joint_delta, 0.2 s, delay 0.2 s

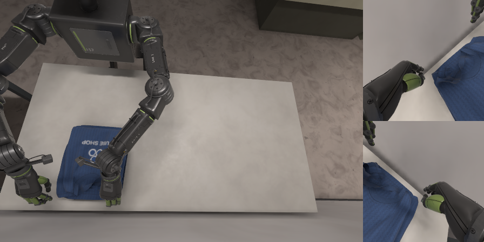R joints 92 22 -92 57 75 -61 33, 689 -140 955, -5 -1 -100, 99 12 -5, 20, tips 19 70 109, 21 105 124, 4 106 125, -13 107 121, -28 104 102. L joints 99 17 -107 53 88 -54 33, 691 114 953, -6 1 -100, -99 14 7, 15, tips 19 -74 108, 21 -102 125, 4 -106 125, -13 -107 122, -28 -104 102. Torso joints 385. Base. Camera 644 323 1740, -31 9 -95, -3 99 10

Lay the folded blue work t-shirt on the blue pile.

R513519503537481503522499i500501500m500500500r500500500l500500501 L526516483537493519528499t500501500i500497498m500500500r500500500l500500500 B500500500
